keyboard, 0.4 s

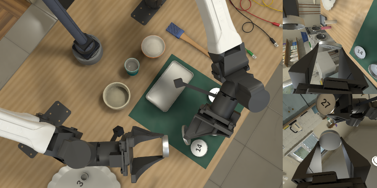R 49 666 1, 100 -6 3, -4 -32 94, 54. L 136 729 38, -40 45 -80, 37 88 31, 55. Camera 879, 0 98 20, 100 0 0

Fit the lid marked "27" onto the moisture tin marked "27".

R> d55 f11 w46 q9 x5 L> d37 r44 w29 i1 q2 j21 x5
